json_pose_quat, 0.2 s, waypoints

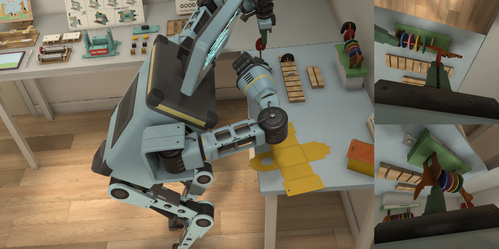R 430 239 107, 41 57 -71, -81 59 0, 0. L 442 362 179, 1 0 -100, -1 100 0, 3. Base. Camera 271 -1170 1268, -10 70 -71, 99 2 -12
{"right": {"position": [0.430, 0.239, 0.107], "rotation": [0.341, -0.419, 0.823, 0.175], "gripper": 0.000}, "left": {"position": [0.442, 0.362, 0.179], "rotation": [0.003, -0.007, 1.000, -0.001], "gripper": 0.003}, "base": [0.000, 0.000, 0.000]}

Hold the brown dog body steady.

{"right": {"position": [0.430, 0.239, 0.104], "rotation": [0.338, -0.419, 0.824, 0.174]}, "left": {"position": [0.442, 0.362, 0.169], "gripper": 0.000}}
